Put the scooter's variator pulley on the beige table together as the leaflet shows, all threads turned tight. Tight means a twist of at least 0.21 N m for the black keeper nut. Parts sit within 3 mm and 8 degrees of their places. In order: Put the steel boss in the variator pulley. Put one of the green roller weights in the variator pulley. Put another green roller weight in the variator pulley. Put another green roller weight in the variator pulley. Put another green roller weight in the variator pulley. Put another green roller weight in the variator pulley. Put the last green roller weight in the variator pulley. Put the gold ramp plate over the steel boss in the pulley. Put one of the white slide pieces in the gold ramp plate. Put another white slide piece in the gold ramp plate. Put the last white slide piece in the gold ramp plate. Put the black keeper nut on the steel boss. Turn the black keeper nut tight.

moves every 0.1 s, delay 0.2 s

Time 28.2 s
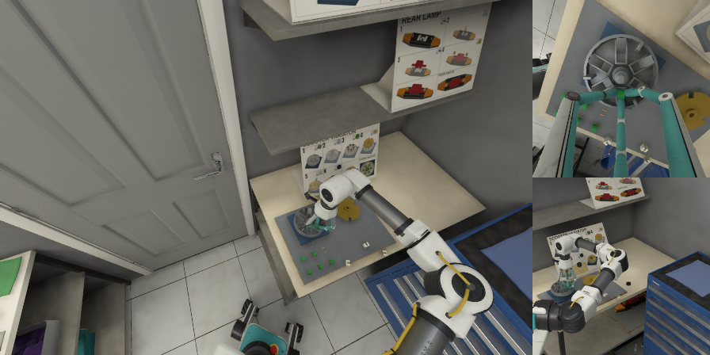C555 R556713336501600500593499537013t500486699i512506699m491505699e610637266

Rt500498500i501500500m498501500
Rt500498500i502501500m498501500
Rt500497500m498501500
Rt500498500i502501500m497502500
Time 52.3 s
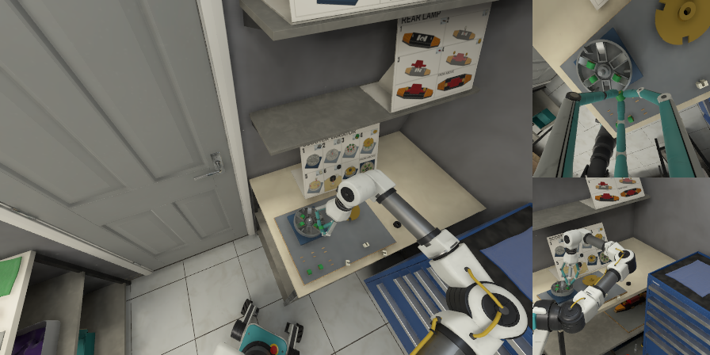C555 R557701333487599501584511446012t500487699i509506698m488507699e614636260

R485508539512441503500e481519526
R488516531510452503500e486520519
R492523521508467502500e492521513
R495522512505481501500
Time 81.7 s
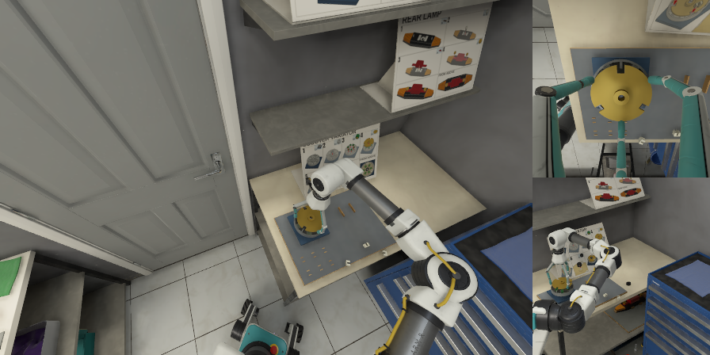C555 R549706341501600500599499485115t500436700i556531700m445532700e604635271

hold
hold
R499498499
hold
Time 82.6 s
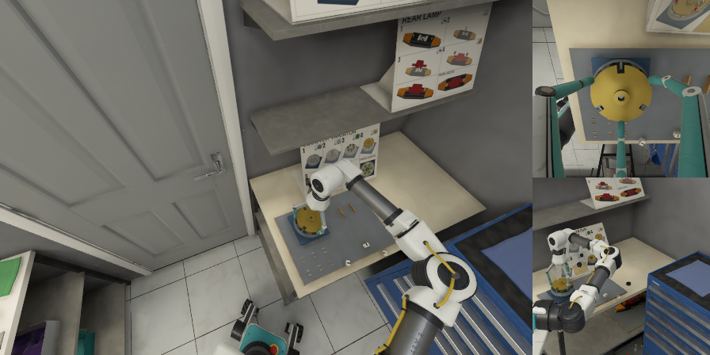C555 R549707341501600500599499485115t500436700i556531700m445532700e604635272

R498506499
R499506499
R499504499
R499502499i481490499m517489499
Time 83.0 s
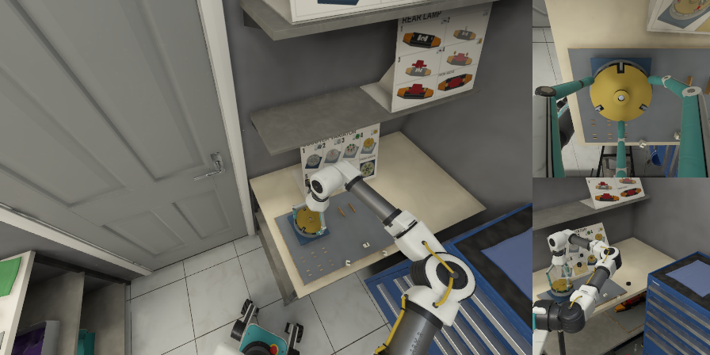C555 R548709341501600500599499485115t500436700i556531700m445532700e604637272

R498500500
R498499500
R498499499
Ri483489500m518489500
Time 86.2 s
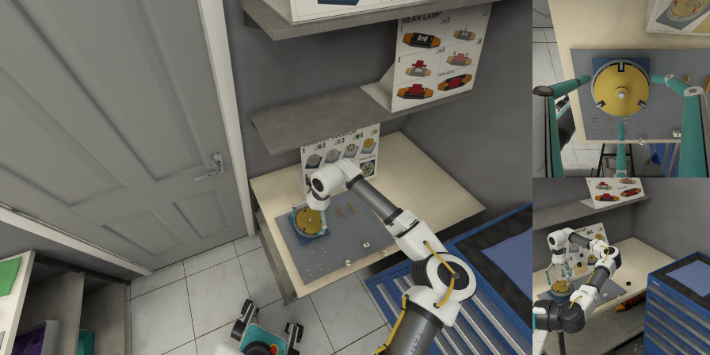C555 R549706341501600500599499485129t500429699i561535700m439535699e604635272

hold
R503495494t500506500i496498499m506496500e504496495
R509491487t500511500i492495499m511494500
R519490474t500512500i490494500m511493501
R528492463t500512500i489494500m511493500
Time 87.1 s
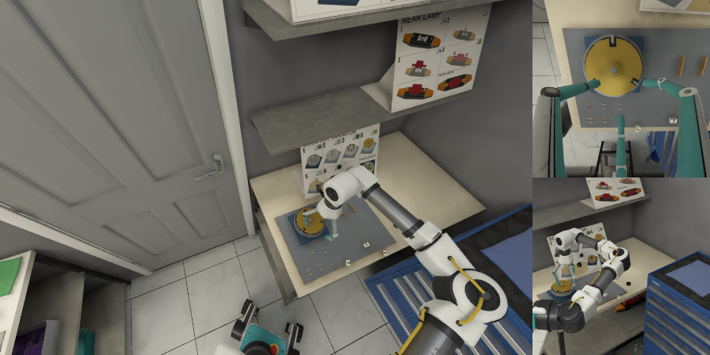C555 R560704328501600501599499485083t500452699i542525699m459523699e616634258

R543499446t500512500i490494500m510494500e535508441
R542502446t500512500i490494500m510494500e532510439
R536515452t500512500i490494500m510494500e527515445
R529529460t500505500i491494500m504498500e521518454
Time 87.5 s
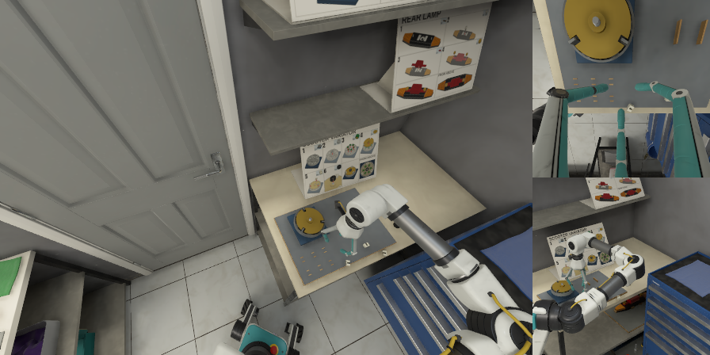C555 R574704311501600500599499486051t500469700i529517699m473516699e627636240

R519539474t500504500i496498500m504498500
R511539485499499500500m502499500
R504528493t500506498i495497498m507496498
Rt500501500i498499500m501499500
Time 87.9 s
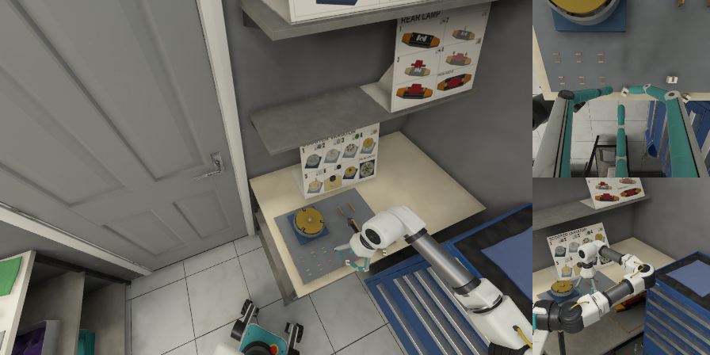C555 R581714301500600500599500486035t500477699i521512699m479512699e632642229

R499505498500500500500t500503499i495497499m504498499
Rt500498501i501501501m498501501
hold
hold
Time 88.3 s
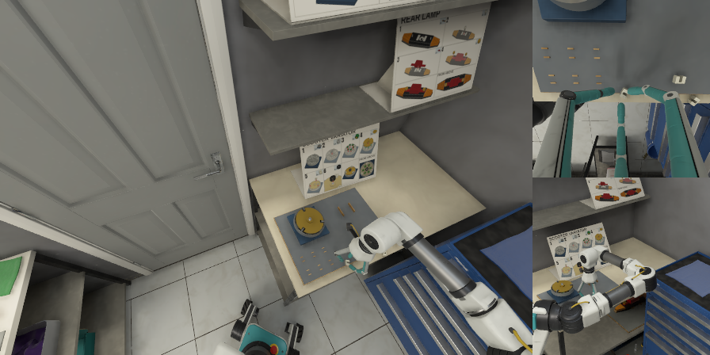C555 R582718301500600500599500486027t500480699i517510699m483510699e632643228

R499506500
R499512500500501500500
R499516500
R499516500
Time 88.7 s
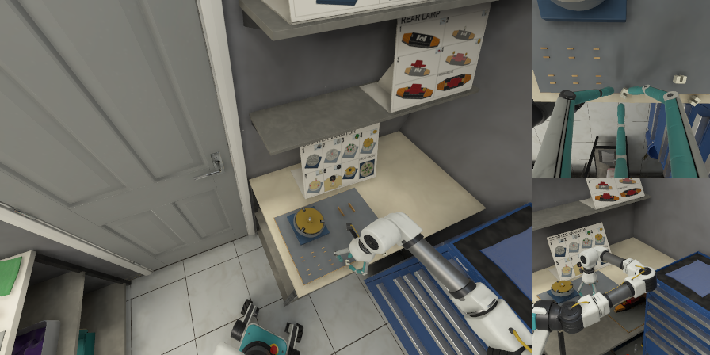C555 R582720301500600500599500486032t500478699i519511699m481511699e633644228

R498511499
hold
hold
hold
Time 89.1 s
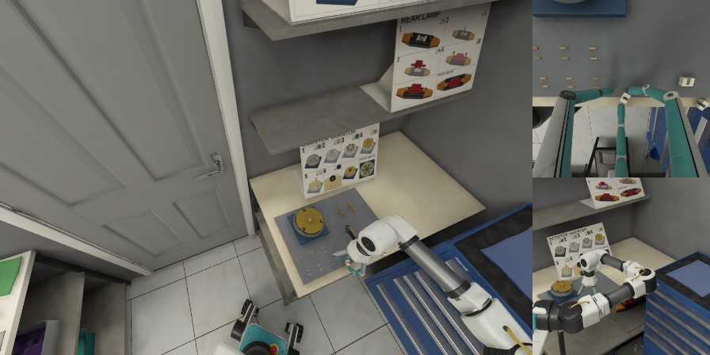C555 R582724301500600500599500485032t500478699i519511699m481511699e633646229

hold
Ri492495498m508496498
hold
Ri492495497m508496497
Ri492496497m508496497
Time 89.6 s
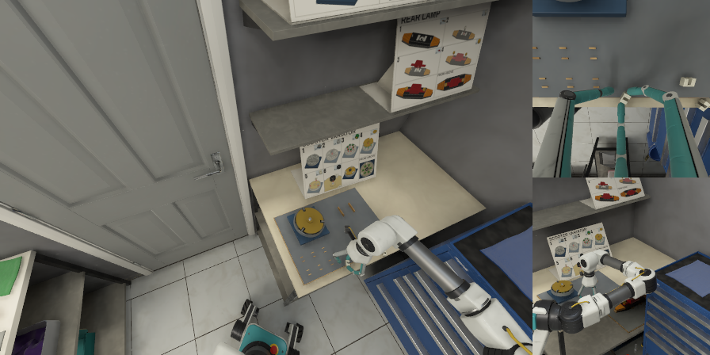C555 R582724301500600500599500485025t500478699i515508698m485508698e633646229

Ri492498498m508497498
Rm507499498
Ri492500498
hold
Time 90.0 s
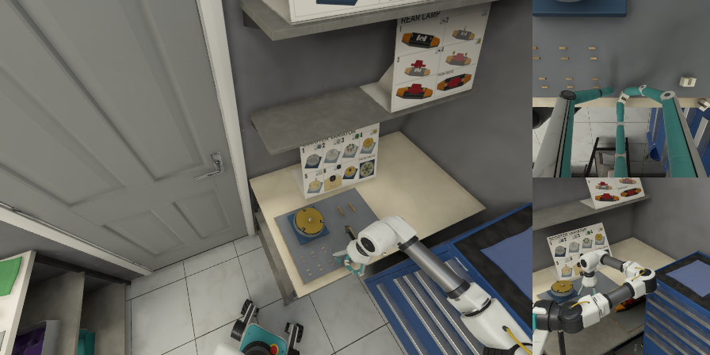C555 R582724301500600500599500485023t500478699i515506698m485506698e633646229

hold
R499488500
R499477500
R498460502
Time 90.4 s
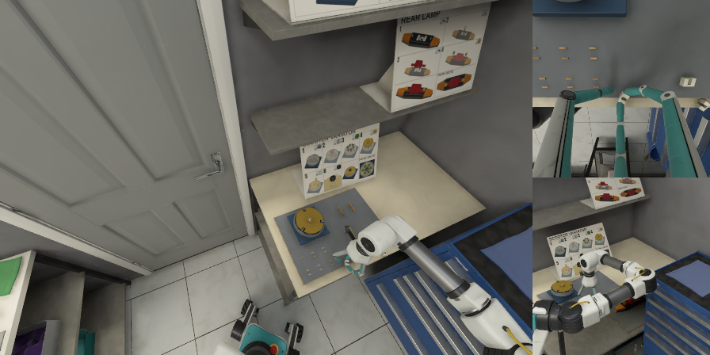C555 R582724300500600500599500485024t500478699i514506698m485507698e633646228

R495450505501500500500e496481502
R488446517502500499500e492477513
R481451529504500499500e487475524
R473466542505500499500
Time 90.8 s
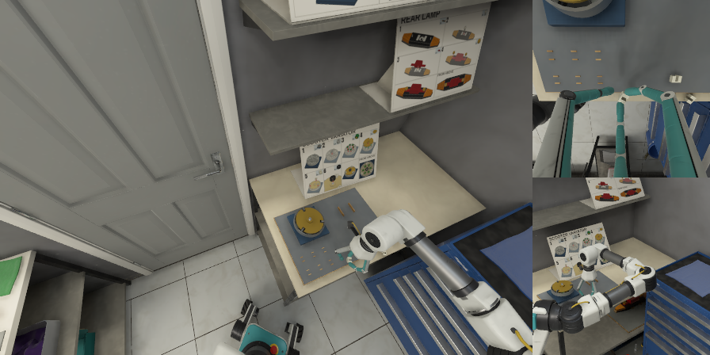C555 R581711303500600501599500485024t500478699i514506698m485507698e631641230

R468481551507500499500
R464492557508500499500
R463497558508500499500
R464500557508500499500
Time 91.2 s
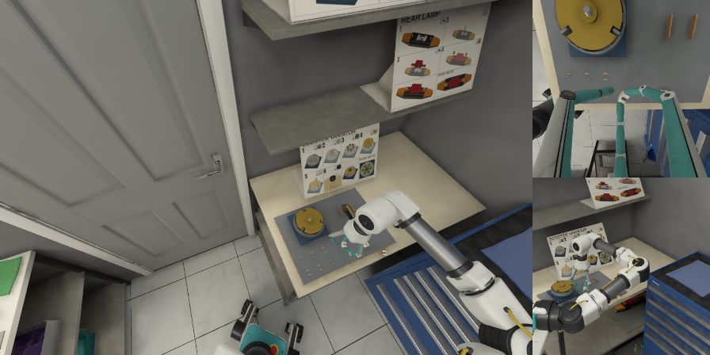C555 R572702317501600507599500485024t500478699i514506698m485507698e625635242

R466502552508500499500
R473507541507500499500
R481512528
R489510516
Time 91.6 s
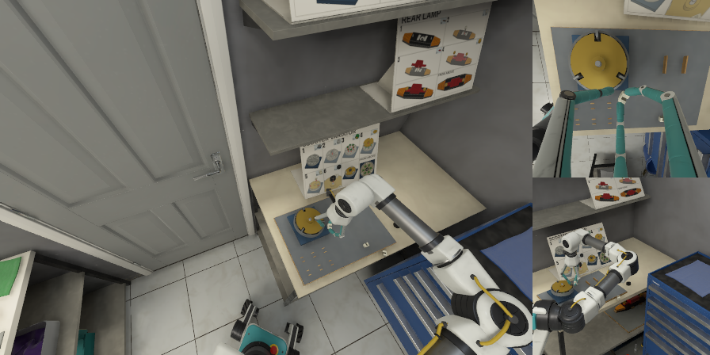C555 R562703334502599514599500485024t500478699i514506698m485507698e617634256

hold
R497502502
R499500500501500500500
Re501499498
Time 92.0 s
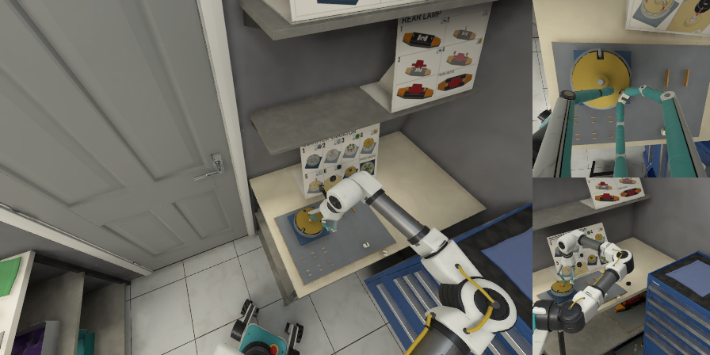C555 R560706339503599516599500485024t500478699i514506698m485507698e615635259

R499499499
hold
hold
R499501500499501498500
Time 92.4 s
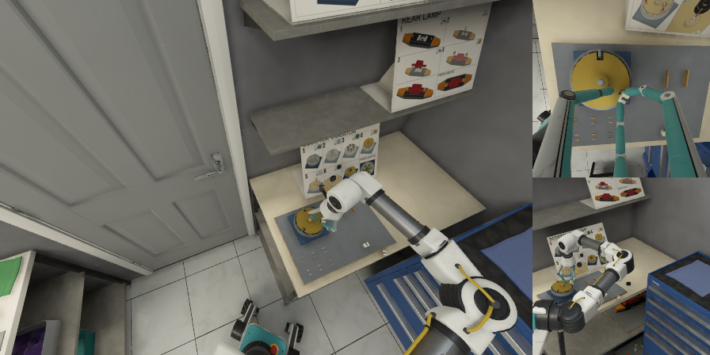C555 R560706339503599517599500485024t500478699i514506698m485507698e616635259

R498502500497501497500
R498503500497501497500
R498503500
R498502501
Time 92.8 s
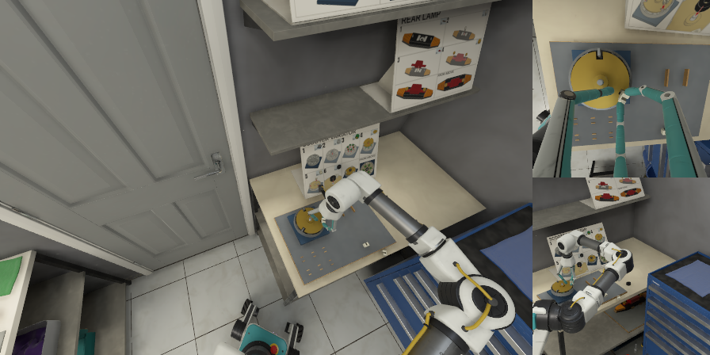C555 R560707339505599515599498484024t500478699i514506698m485507698e614635261

R499501501
R499500502
R499500502499500500500
R499501503496500500500
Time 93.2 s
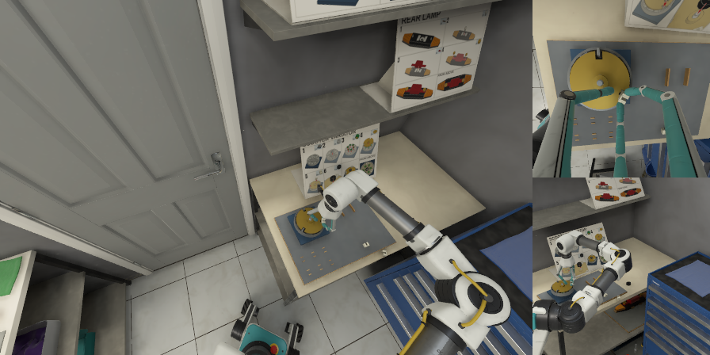C555 R560708340505599514599497484024t500478699i514506698m485507698e614635262

R499501503493500501500
hold
R499500501496500500500
hold
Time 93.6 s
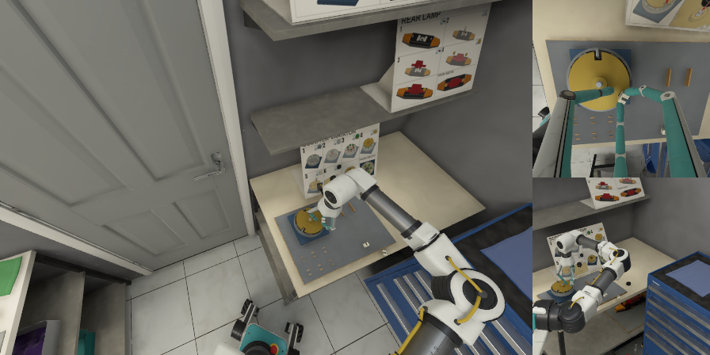C555 R560708340505600508599497484024t500478699i514506698m484507698e612636264

hold
R499499499500500500500
hold
hold
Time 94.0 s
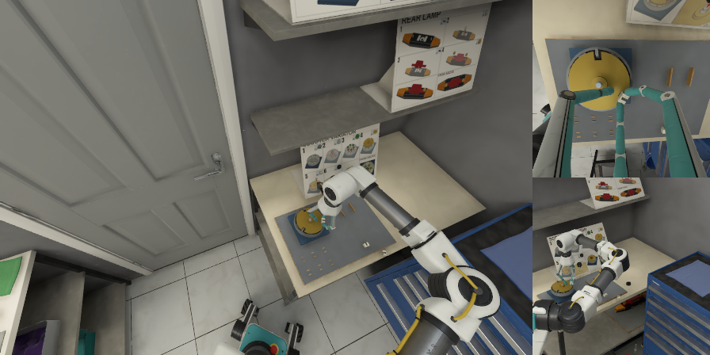C555 R561708340505600507599496484024t500478699i514506698m484506698e611636264

R499499500499500500500
R499500500498500500500
R499501500
hold
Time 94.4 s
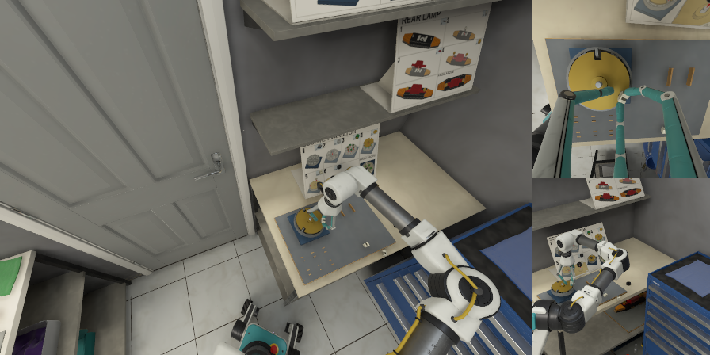C555 R561708340505600506599496484024t500478699i514506698m484506698e611636265

R498501499499500500500
R498500498498500500500
R498500499496500501500
R498501500495500501500
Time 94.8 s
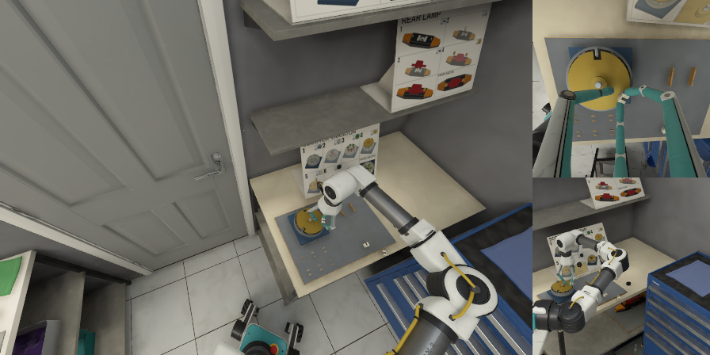C555 R561709340504600505599496484024t500478699i514506698m485506698e611636265

R498501501494500501500
R498501502494500501500
hold
R498500501
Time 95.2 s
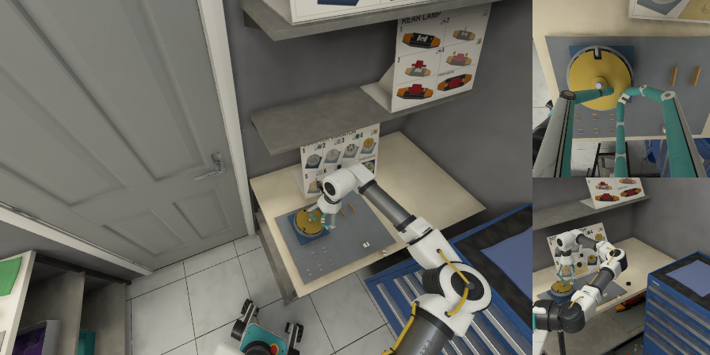C555 R560710340503600499599497485024t500478699i515507698m485507697e609637267

hold
hold
hold
Ri503502499m497502499
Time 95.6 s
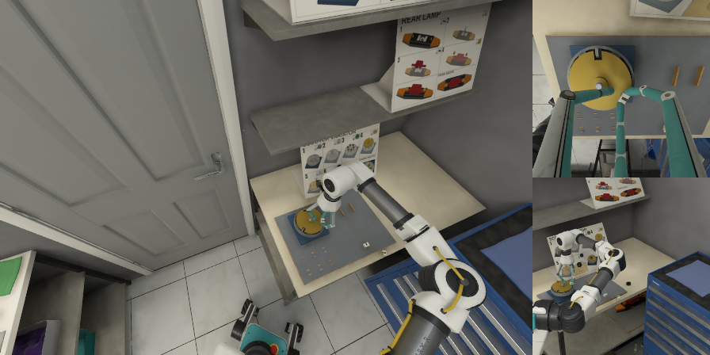C555 R560710340503600497599497485023t500478699i515507698m485507698e608637269

hold
Ri503502499m497502499
Ri505503500m495503500
Ri505503501m495503501
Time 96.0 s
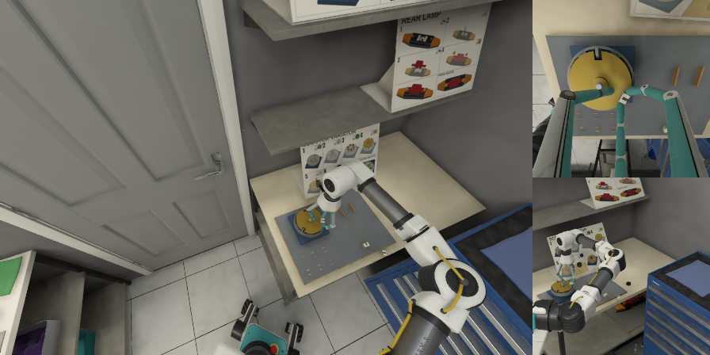C555 R560710340502600497599497485028t500478699i517508697m482509696e608637269

hold
hold
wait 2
R501490499500501499500i498501502m501501502
R505482497501504500500
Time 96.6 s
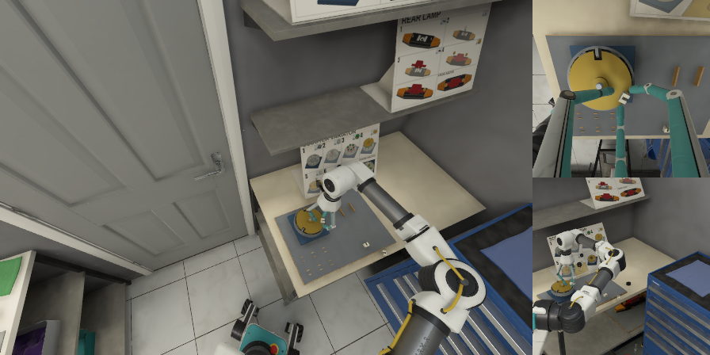C555 R560710340502600497599497485035t500478699i522511698m477511697e608637269

R520479490503513501500i497500501m502500501
R535483483505523502500t500502500
R551490476507532503500t500506498i493496498m507496498e539500452
R559494473508537505500t500501500i499499500m501500500e543504442
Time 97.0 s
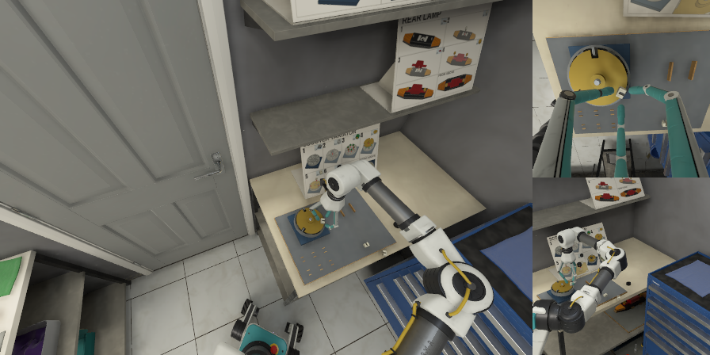C555 R565705338502600499597498474033t500478699i520512699m479512699e612636263

R564497471508540506500t500497501i502501501m500500501e543507435
R565499470508541507500e539511434
R565500470507541508500e534513434
R563502470506540509500
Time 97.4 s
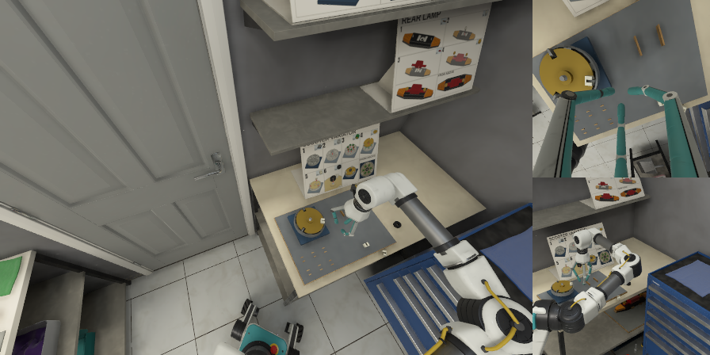C555 R584704330497600508578507437032t500478700i519511700m481511699e625637244

R557514473505536508500
R548527477504531507500
R533537485503521505500
R519538491502513503500
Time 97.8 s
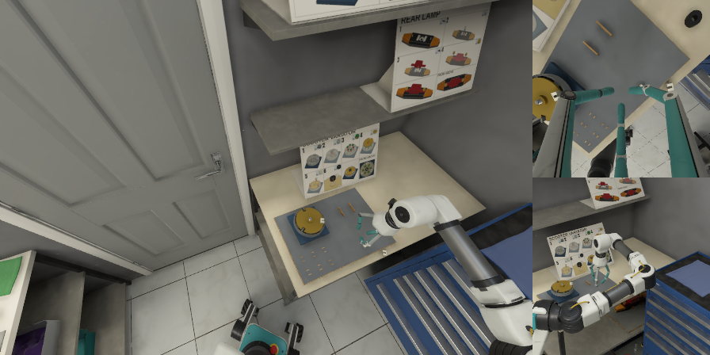C555 R602707323493598517545518413032t500478700i519512700m481511700e633642226

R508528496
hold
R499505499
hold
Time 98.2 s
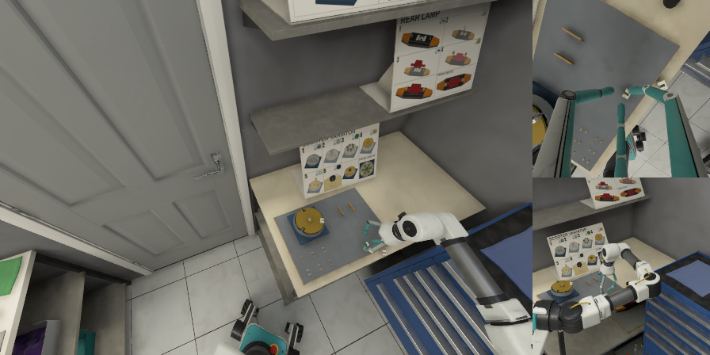C555 R607717321492598519535520409032t500478700i519512700m481511700e634647220

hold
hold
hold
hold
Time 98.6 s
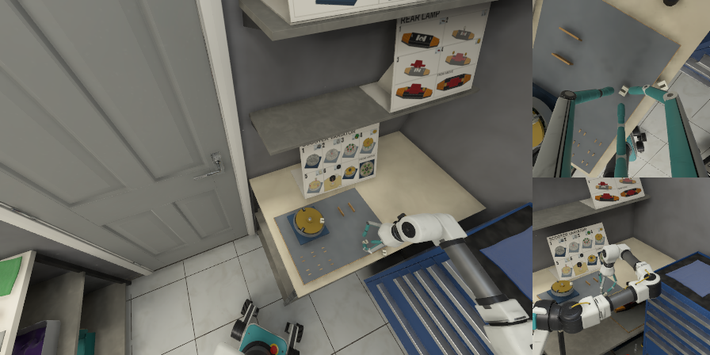C555 R607718321493598519535520408032t500478700i519512700m481511700e634647220

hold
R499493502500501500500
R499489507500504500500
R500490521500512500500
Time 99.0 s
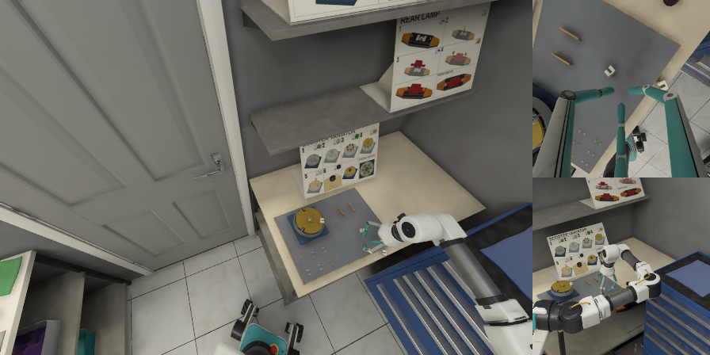C555 R607718321493598519535520408032t500478700i519512700m481511700e634647220

R501496534500519500500e491492532
R501503540500523500500
R501507538500521500500
R500505526501515499500
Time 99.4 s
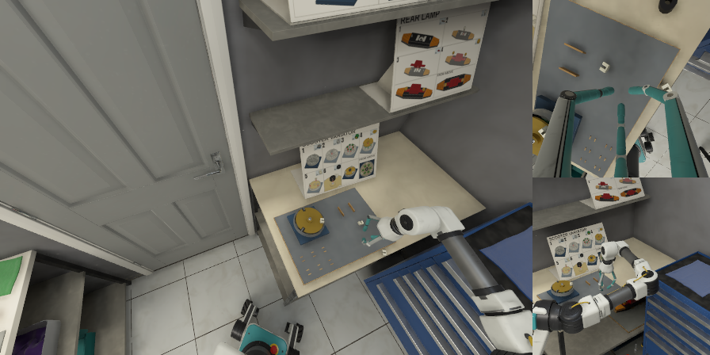C555 R608716329495598519519520404032t500478700i519512700m481511700e632645228

hold
R499500505
hold
hold
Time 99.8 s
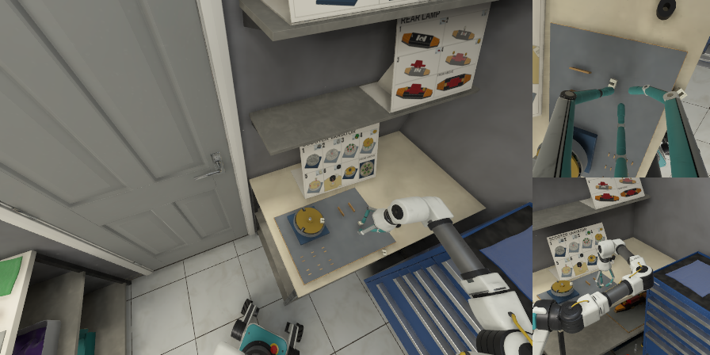C555 R609718336498598520507520402032t500478700i519512700m481511700e631645234

R499499500500500500500
hold
hold
R499493500
R499488502500499500500
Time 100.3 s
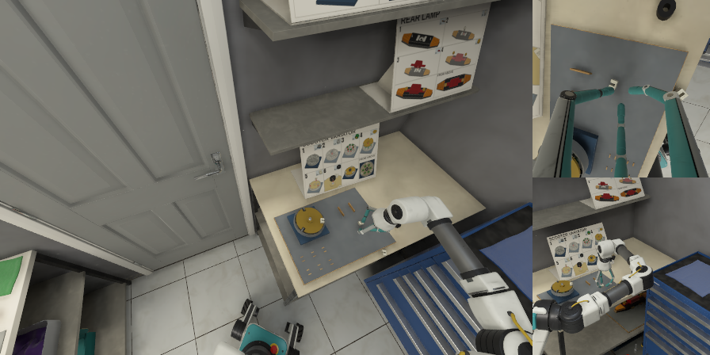C555 R609718336498598521507521402032t500478700i519512700m481511700e631645234

R499490511500494500500
R499496520500489500500
R499503526500487500500
R499507526500487500500
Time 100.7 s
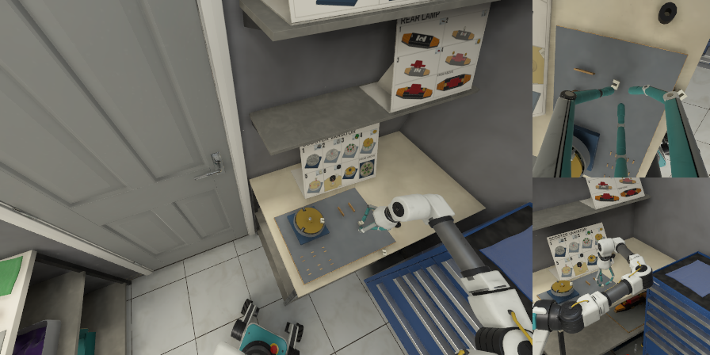C555 R609716339497598520511520403032t500478700i519512700m481511700e630644237

R499506517
R499503509
hold
hold
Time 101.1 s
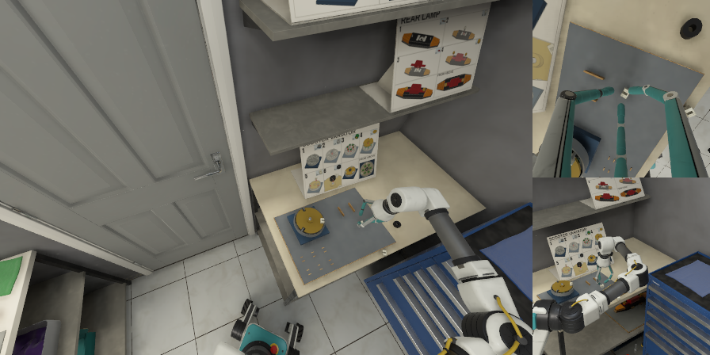C555 R609718345495598519522520405032t500478700i519512700m481511700e627646243

hold
R499505500500499500500
R499511499
R499515499
R499515499500499499500
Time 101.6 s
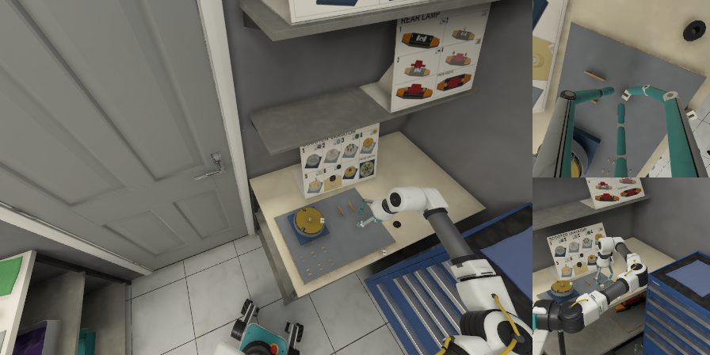C555 R609720346495598520523520405032t500478700i519512700m481511700e627647243

R499510499
hold
hold
hold
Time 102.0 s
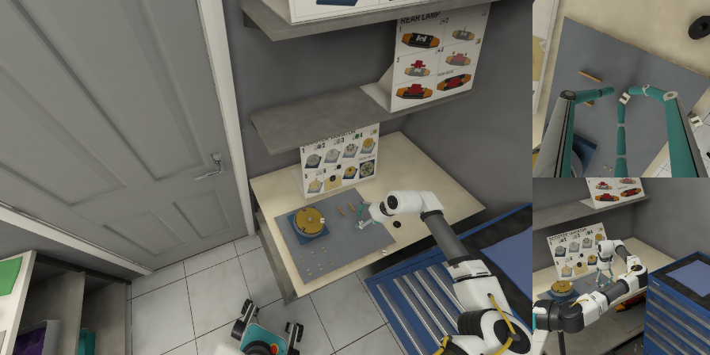C555 R609724345495598519524520405032t500478700i519512700m481511700e628648243

hold
Ri492495498m508496498
hold
Ri492495498m508496498
Ri492496497m508496497
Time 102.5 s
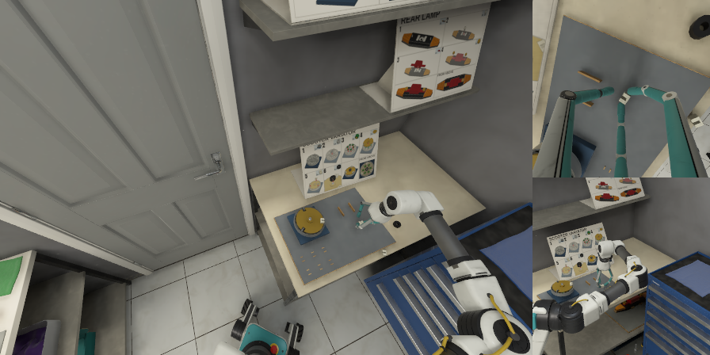C555 R609724345495598519524520405025t500478700i515508699m485508699e628648243

Ri492498498
Rm508498498
Rm507500498
hold
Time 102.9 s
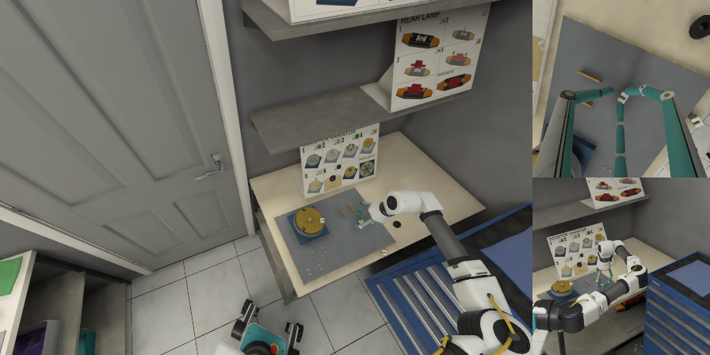C555 R609724345495598519524520405023t500478700i515506699m485506698e628648243

hold
R498489500
R498477500
R496461500
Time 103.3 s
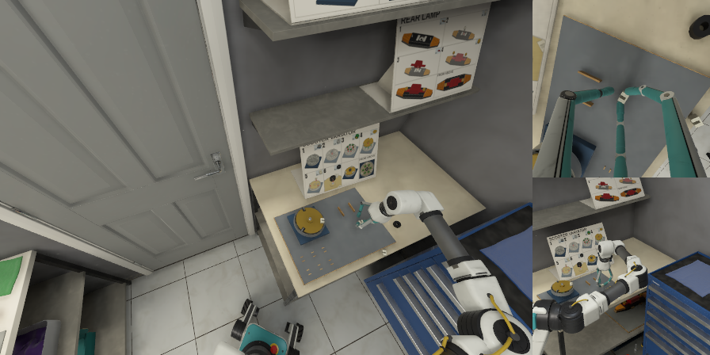C555 R609724345495598519524520405024t500478700i515506699m485506698e628648243

R491450501500500501500
R479447503500499502500e493479508
R465452505499498503500e490481513
R450467508498496503500e487485518
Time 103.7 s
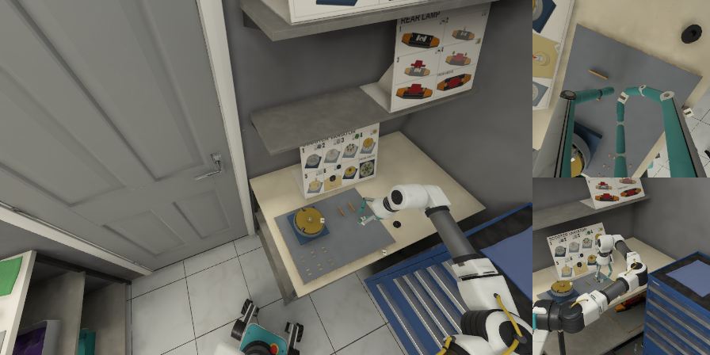C555 R607710346494598520524521405024t500478700i515506699m485506698e626643244

R439481509498496504500e485491524
R434492510498496504500
R432497511498496505500
R430498511499495505500
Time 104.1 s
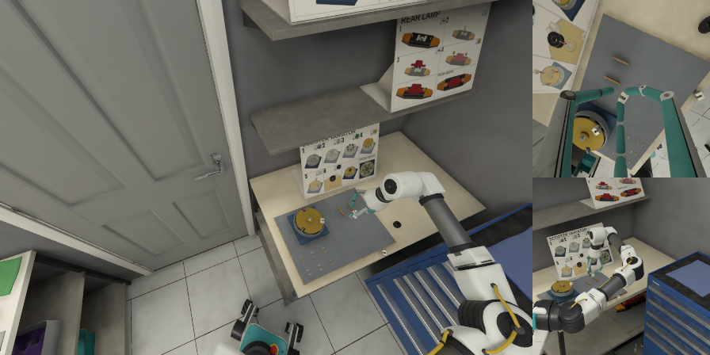C555 R590702348490598518527520406024t500478700i515506699m485506698e622638250

R430499511499495506500
R430499510499495506500
R431499510499496506500
R434500510499496505500
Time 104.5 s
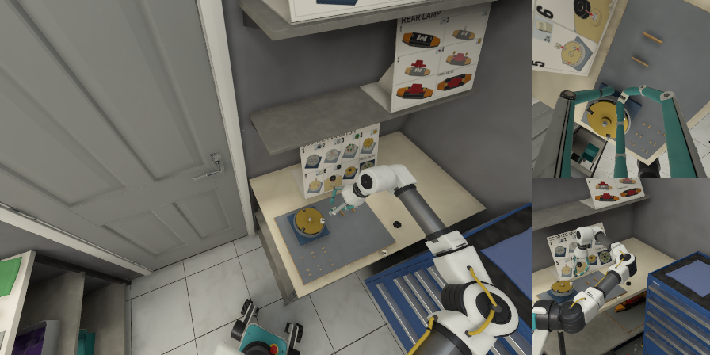C555 R568702352483597515530520407024t500478700i515506699m485506698e616639259

R438501510499496505500e476501527
R451506507e480504523
R465510504499498503500
R480509502
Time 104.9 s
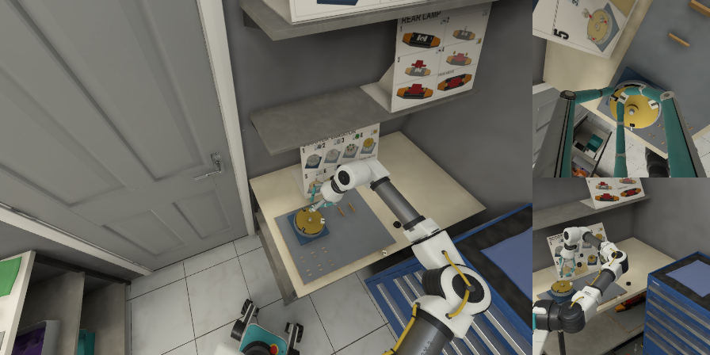C555 R549703355478597513533520408024t500478700i515506699m485506698e609639268

hold
R496501500
hold
hold
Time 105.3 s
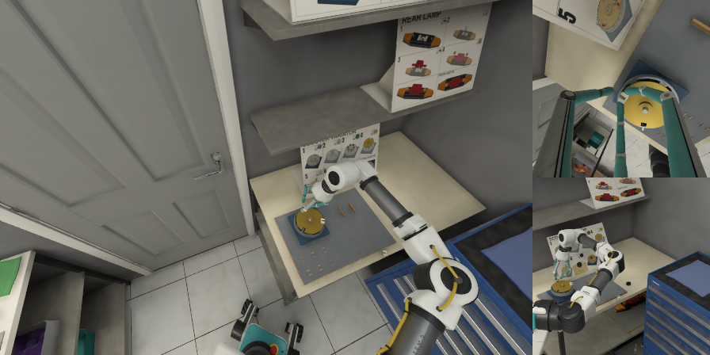C555 R544705356476596513534520408024t500478700i515506699m485506698e607641270

hold
R498501499502504499500
R498503498502507499500
R498504498502507499500
R499503498
R498502499
